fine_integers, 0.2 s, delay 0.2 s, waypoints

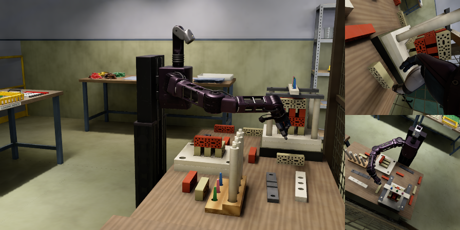R 618 -176 146, 42 3 -91, -7 100 0, 44, tips 13 11 104, 20 67 105, 5 68 105, -8 34 55, -18 33 50. Base. Camera 556 -1845 586, -27 94 -21, 96 28 0
61767,-17571,14637,-891,27049,226,4362,1256,1123,10449,1975,6703,10498,528,6786,10528,-840,3395,5546,-1794,3311,4999,0,0,0

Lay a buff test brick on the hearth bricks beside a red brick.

64584,-14816,9011,-176,27076,24,4397,1269,1083,10449,1974,6730,10499,524,6785,10470,-845,3370,5528,-1770,3322,5004,-1,5,1
